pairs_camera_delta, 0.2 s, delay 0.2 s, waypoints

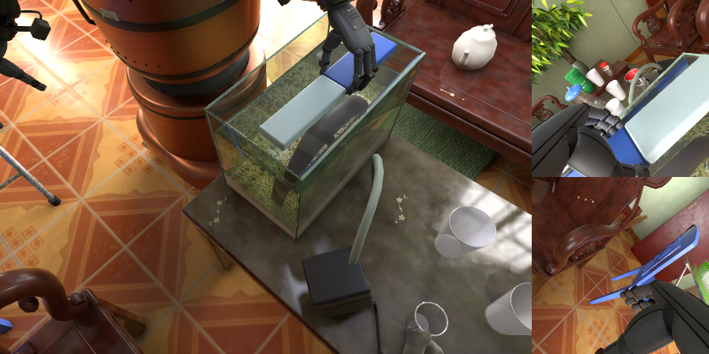R -438 -131 597, 4 51 86, -67 65 -35, 81, tips 13 -10 103, 18 89 104, 3 90 105, -11 90 102. L 127 -171 598, -10 63 77, -69 -60 40, 50, tips 13 -6 105, 18 -69 105, 3 -69 105, -11 -69 102. Camera 721, -4 -51 -86

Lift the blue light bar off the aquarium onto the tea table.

R: position x=+0 y=+0 z=+0 rotation rx=+0.0 ry=+0.0 rz=+0.0 | L: position x=+5 y=+0 z=-34 grip=-14 thumb thumb_x=+2 thumb_y=-37 thumb_z=-9 index index_x=+0 index_y=+21 index_z=-4 middle middle_x=+0 middle_y=+13 middle_z=-3 ring ring_x=+0 ring_y=+5 ring_z=-1
